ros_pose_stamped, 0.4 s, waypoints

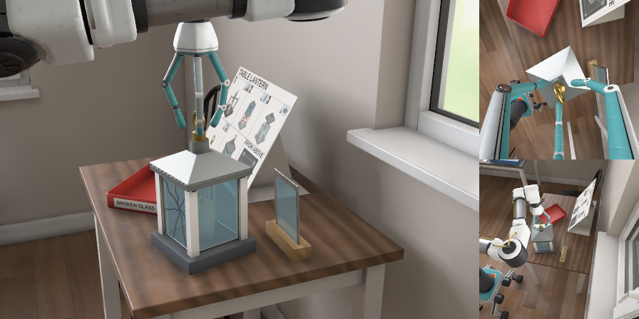R 366 -540 276, 0 0 -100, -67 -74 0, 57, tips 0 -35 200, 31 17 199, -31 17 199. Base. Camera -696 -254 605, 89 -31 -35, -33 -94 -1
pose: {position: {x: 0.3665, y: -0.5402, z: 0.2761}, orientation: {x: 0.933, y: -0.359, z: -0.001, w: 0.000}}
gripper: {position: 0.0574}
thumb: {thumb_x: 0.0000, thumb_y: -0.0352, thumb_z: 0.1997}
index: {index_x: 0.0306, index_y: 0.0171, index_z: 0.1992}
middle: {middle_x: -0.0306, middle_y: 0.0171, middle_z: 0.1992}
base: {forward: 0.0000, left: 0.0000, turn_left: 0.000}

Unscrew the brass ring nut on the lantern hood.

pose: {position: {x: 0.3663, y: -0.5396, z: 0.2609}, orientation: {x: 0.933, y: -0.359, z: 0.000, w: 0.000}}
gripper: {position: 0.0577}
thumb: {thumb_x: 0.0000, thumb_y: -0.0350, thumb_z: 0.1995}
index: {index_x: 0.0309, index_y: 0.0172, index_z: 0.1993}
middle: {middle_x: -0.0309, middle_y: 0.0172, middle_z: 0.1993}
base: {forward: 0.0000, left: 0.0003, turn_left: 0.000}
